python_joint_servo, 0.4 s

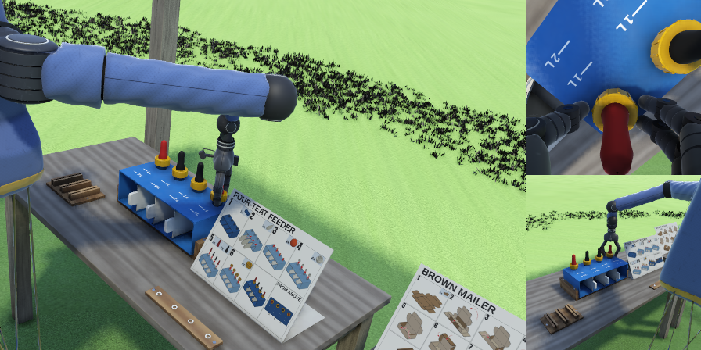R joints 88 46 -107 98 -72 -4 113, 758 -314 184, 0 0 -100, 87 48 0, 65, tips 0 -44 177, 15 43 178, -15 43 178. Torso joints 884. Base. Camera -664 -1280 1093, 79 45 -43, 55 -83 14
arm.servo_j([1.531, 0.801, -1.867, 1.710, -1.253, -0.076, 1.966])
arm.gripper.move(0.065)
arm.move_thumb(0.000, -0.044, 0.177)
arm.move_index(0.015, 0.043, 0.178)
arm.move_middle(-0.015, 0.043, 0.178)
torso.move(0.884)
base.move(0.000, 0.000, 0.000)

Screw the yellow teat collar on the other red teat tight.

arm.servo_j([1.586, 0.785, -1.951, 1.710, -1.205, -0.042, 1.185])
arm.move_thumb(0.000, -0.045, 0.177)
